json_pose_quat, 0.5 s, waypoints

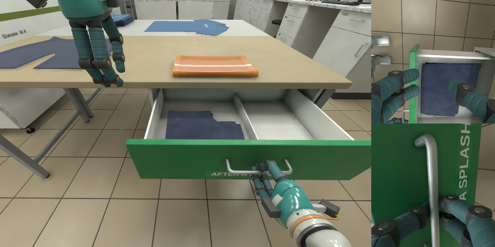R 385 -193 91, 89 -1 -46, -46 -1 -89, 0, tips 0 -5 144, 12 3 144, -12 1 146. L 470 137 318, 9 -1 -100, 100 1 9, 34, tips 0 26 145, 12 -26 146, -12 -25 146. Base. Head 0 43. Camera 192 0 438, 73 0 -68, 0 -100 0
{"right": {"position": [0.385, -0.193, 0.091], "rotation": [0.364, -0.605, 0.603, -0.372], "gripper": 0.000, "thumb": [0.000, -0.005, 0.144], "index": [0.012, 0.003, 0.144], "middle": [-0.012, 0.001, 0.146]}, "left": {"position": [0.470, 0.137, 0.318], "rotation": [0.033, 0.704, 0.708, 0.029], "gripper": 0.034, "thumb": [0.000, 0.026, 0.145], "index": [0.012, -0.026, 0.146], "middle": [-0.012, -0.025, 0.146]}, "base": [0.000, 0.000, 0.000], "head": [-0.001, 0.749]}

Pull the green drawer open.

{"right": {"position": [0.316, -0.194, 0.090], "rotation": [0.362, -0.606, 0.603, -0.370], "thumb": [0.000, 0.015, 0.132], "index": [0.012, -0.010, 0.137], "middle": [-0.012, -0.015, 0.136]}, "left": {"position": [0.469, 0.137, 0.318], "rotation": [0.033, 0.704, 0.708, 0.030], "gripper": 0.035, "thumb": [0.000, 0.027, 0.145]}}
